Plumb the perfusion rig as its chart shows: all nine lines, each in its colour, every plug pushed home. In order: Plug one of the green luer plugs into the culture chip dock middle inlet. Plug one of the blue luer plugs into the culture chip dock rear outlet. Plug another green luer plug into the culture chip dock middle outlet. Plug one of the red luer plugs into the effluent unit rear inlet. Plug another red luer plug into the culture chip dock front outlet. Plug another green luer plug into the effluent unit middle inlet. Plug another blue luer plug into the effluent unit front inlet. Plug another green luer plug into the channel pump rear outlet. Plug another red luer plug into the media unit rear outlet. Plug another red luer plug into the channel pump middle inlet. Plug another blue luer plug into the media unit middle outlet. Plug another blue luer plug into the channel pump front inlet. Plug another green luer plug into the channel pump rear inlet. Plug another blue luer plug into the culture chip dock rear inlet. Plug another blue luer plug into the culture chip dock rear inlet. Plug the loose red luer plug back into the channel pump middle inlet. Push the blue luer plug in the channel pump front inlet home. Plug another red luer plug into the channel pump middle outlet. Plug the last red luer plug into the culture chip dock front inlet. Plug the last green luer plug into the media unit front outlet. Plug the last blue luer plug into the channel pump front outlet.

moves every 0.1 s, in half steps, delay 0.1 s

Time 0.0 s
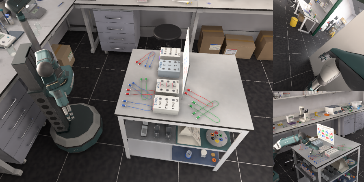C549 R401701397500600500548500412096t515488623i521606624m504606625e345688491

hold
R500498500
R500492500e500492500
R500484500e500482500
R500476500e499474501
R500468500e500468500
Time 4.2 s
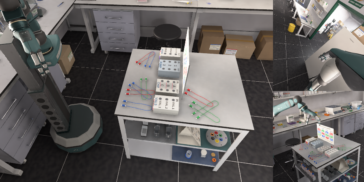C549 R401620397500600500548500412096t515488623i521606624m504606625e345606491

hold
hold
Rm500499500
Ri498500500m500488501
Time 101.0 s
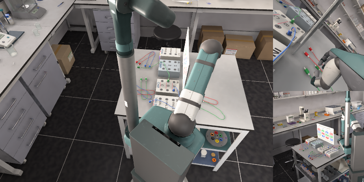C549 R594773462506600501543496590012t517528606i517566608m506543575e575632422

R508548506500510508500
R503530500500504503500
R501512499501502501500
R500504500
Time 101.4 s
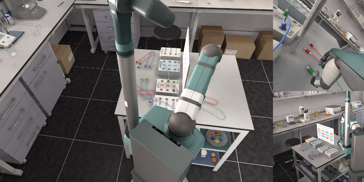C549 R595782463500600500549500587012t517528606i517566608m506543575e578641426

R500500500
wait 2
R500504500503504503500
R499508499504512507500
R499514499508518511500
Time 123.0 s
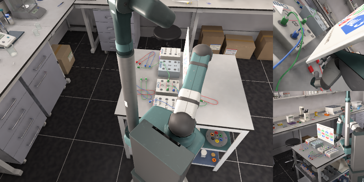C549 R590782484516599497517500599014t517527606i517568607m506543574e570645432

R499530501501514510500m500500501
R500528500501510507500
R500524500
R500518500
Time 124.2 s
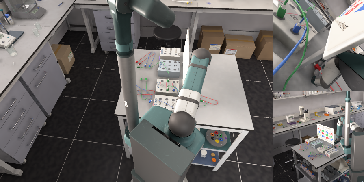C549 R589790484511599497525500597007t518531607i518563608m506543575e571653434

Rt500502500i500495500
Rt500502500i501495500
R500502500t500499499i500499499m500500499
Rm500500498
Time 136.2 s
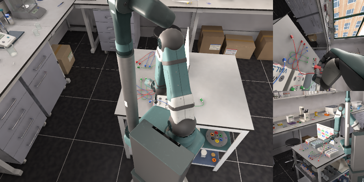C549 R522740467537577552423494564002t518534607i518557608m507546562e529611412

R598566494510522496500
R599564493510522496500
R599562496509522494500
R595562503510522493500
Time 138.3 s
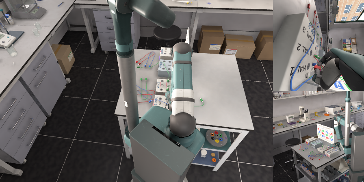C549 R556768467555568548440492580002t518534607i518557608m507546562e548645438

R501512501
R500508500
R500504500
hold
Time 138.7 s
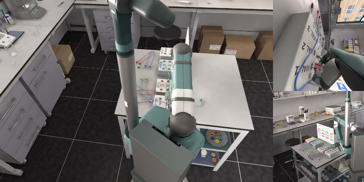C549 R556771467556568547440494580002t518534607i518557608m507546562e548647438

R501504501
hold
R500504497
R499504496
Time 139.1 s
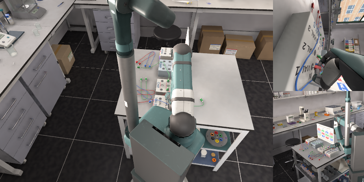C549 R556771467556568547440494580002t518534607i518557608m507546562e548647438

R499504496
R499504493
R500506494501498496500
R500508497504496493500
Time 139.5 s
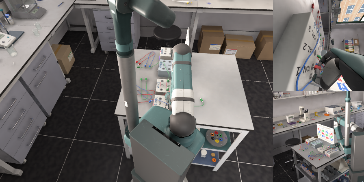C549 R556772467556568547440494580002t517534607i518557608m507546562e548648439

R500508497
R500508497
hold
hold
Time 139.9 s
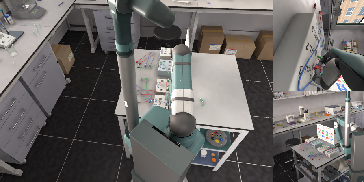C549 R556772467557565550438494578002t517534606i518557608m507546562e548650439

R500510497
R500512497
R501514496
R501516496
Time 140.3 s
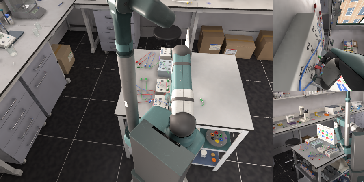C549 R556772467557565550438494578002t516534606i518557608m507546562e548651439

R501516496
R500516494
hold
hold
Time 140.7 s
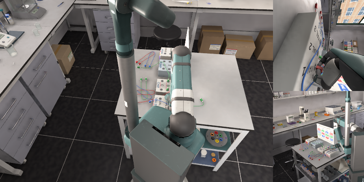C549 R556774467557565550438494578001t514535606i518557608m507546562e548652440

R500504497
R500500497
R500498497
hold
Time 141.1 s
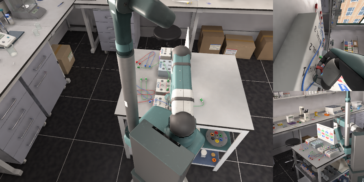C549 R556774467557566550438494578002t515535606i518557608m507546562e548651440

hold
hold
hold
hold
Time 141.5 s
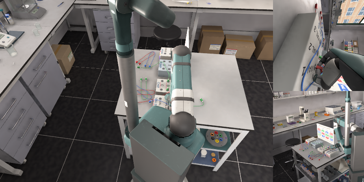C549 R556773467557565550438494578001t516535606i518557608m507546562e548651440

hold
R499506499
R499512499
R497516497
R499520496
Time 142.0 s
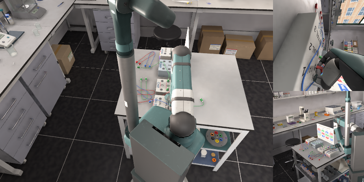C549 R556774467557565550438494578001t515535606i518557608m507546562e548652440

R500518494
R502516493i504484490
R500518494499500499500
hold
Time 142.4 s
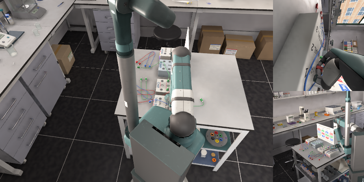C549 R556775467557565550438493578001t515535606i518557608m507546562e548653440

R501512496
R500508497
R500506497
hold
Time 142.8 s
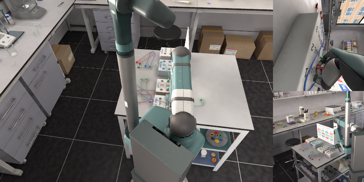C549 R555775467557565550438494578001t515535606i518557608m507546562e548653440

hold
R500500500500500500500
hold
hold
hold
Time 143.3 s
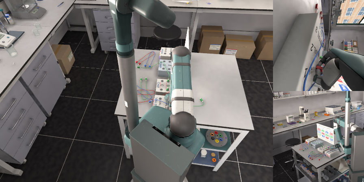C549 R555775467557565550438494578002t515535606i518557608m507546562e547653440

R500500500
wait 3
R499504499t503512494i502488493
R500506497t501504498i501496498
R500510494t499498500i498501500
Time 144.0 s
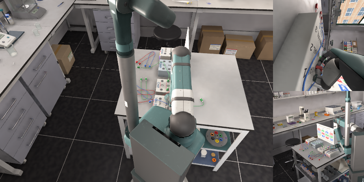C549 R555774467557565551438493578001t516534606i523556608m507546562e547653440

Rt499496500i496504500
Rt500494501i498506501m500500501
Rt502494501i498509500m500499505
Rt502498500i498510501m500498507
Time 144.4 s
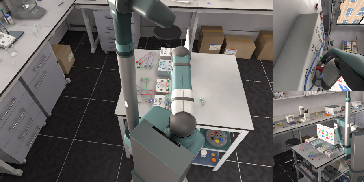C549 R555775466557565550438493578008t515530607i519559607m507545563e547653440

Rt503500500i498508501m500498507
R500500500t504501500m500500506
Rt505501500i499500500m500500506
Ri500497500
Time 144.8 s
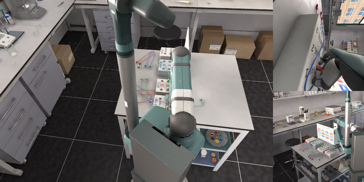C549 R555775466557565550438494578012t516529606i517568608m507544572e547653440

Rm499500504
Rt503496501i500503500
R501504501t503491501i500506500
R503506500t502489501
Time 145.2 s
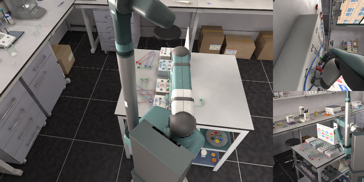C549 R555775466557565550438494578012t517528606i517568608m506543574e547653440

R503508500t502490501m500501502
R503508500t502492502i499501500
Rt503495501
Rt503496501
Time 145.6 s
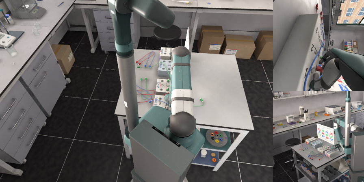C549 R555775466557565550438494578022t516520606i517572608m506543574e547653440

R501508501500500500500m501501502
Rt504497501
Rt503494501i499505500
R499504499t502486504i499509504
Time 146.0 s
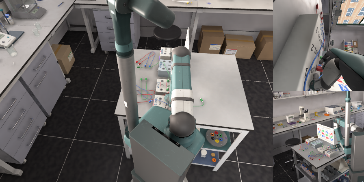C549 R555775466557565550438494578023t516520606i517572608m507544574e548653440

R496498496500498500500t502485505i499508504
R487490490500496500500t502486504
R480478483500494500500m499499499
R475468480501494501500t502495502
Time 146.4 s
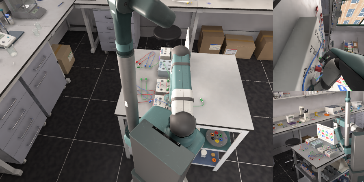C549 R554773465556565551436495577042t517506611i515581612m507544576e547652440

R475462480501494501500t499505500m500499498
R473456481501498507500t498508499m500500499
R472450483500502514500t498508499
R469448491498506524500
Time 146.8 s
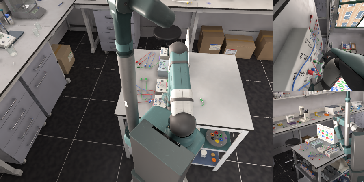C549 R548764461552567553435492575037t516510611i515581612m506543574e543645438

R466448502497510531500
R462452515497512537500
R456456524495512538500t500502497i500497496
R450462523494512540500t501511495i501488495
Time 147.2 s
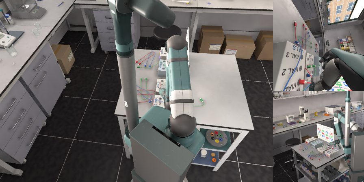C549 R540755462540579547444480580034t516513611i515581612m506543574e539631431

R443468516492512538500i502489497
R441476508492510538500t501508498i501496499
R438484502492510538500t501505498i501497498m500500498
R438494499492510538500t501500500i500497500m501500500
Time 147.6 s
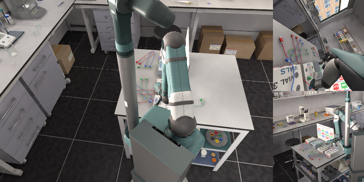C549 R528749464520589540458471586019t516523606i517571608m506544574e534621423

R439502501491512537500t500499500m500500501
R441510505490512538500t500499500i500499500m500500501
R442518509488514537500t500508498i501493497m500500498
R445526509488514537500t500501500i500499500m500500499
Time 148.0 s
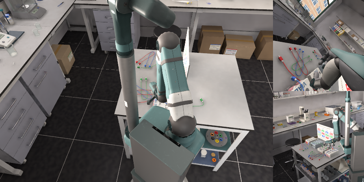C549 R515750465498594533474468591016t517524606i517568607m506543574e528620422

R449530508488516534500t500504499i500496499m500500498
R455534505488516534500t500498501i499503502m500500501
R459538504488518534500
R463544505487518532500
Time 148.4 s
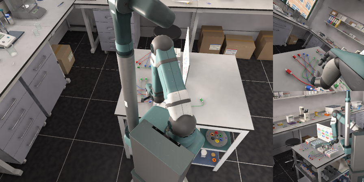C549 R504757466478594526493472596012t517527606i517566607m506543573e522626425

R463546508487518532500
R466548511487520532500i500501500
R469550511487520532500
R473554510485520531500
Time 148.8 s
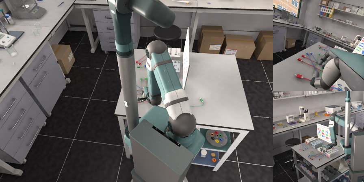C549 R496766468460589521512482598014t517526606i517568608m506543574e517636430

R476554510487520530500
R477552508488518525500
R482550507490516521500
R487540504493510515500
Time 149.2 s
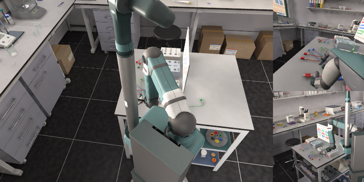C549 R490777470446582520528495596015t517526606i517568608m506543574e513648434

R491526503496506510500
R496512501
hold
hold
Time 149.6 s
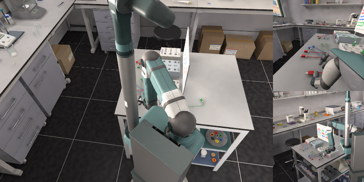C549 R488782470442579520532500595015t517526606i517568608m506543574e511655436

hold
hold
R494508503
R487514504500498500500
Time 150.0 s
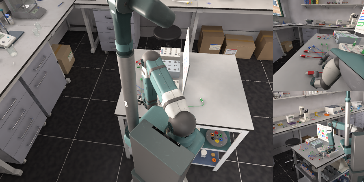C549 R488782470442579520532500595015t517526606i517568608m506543574e511655436

R482524504499496499500
R477528505499496499500
R482526504500496500500
R487524501
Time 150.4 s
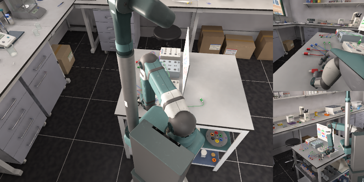C549 R484787471441579518529500596015t517526606i517568608m506543574e509659436

R493518501
R497512500
R499506501500500500500
R500502500
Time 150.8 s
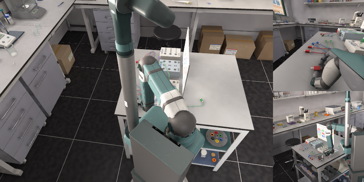C549 R483791471441579517528500596015t517526606i517568608m506543574e507663436

hold
Rt501505500i501495500
hold
Ri500495500
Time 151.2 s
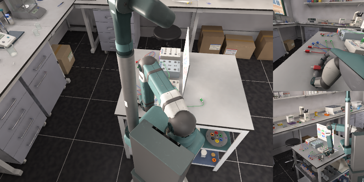C549 R483791471441579517528500596011t517528606i518565608m506543574e507663436

Rt500502500i500495500
Ri501495500
Rt500502500i501495500
Rt500503500i501495500
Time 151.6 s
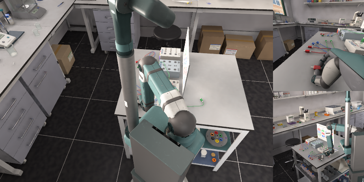C549 R483791471441579517528500596005t518532606i518560608m506543574e507663436

Rt500501500i500499499
Rt501506497i501493496m500500499
Rt501512494i502488493m500500497
Rt502516491i503484490
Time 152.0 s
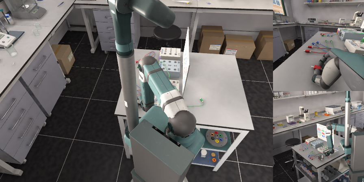C549 R483791471441579517528500596001t518534606i519557608m506543573e507663436

Rm500500497
Rt501516491i503483489m500500497
Rm500500497
Ri503483489m500500497
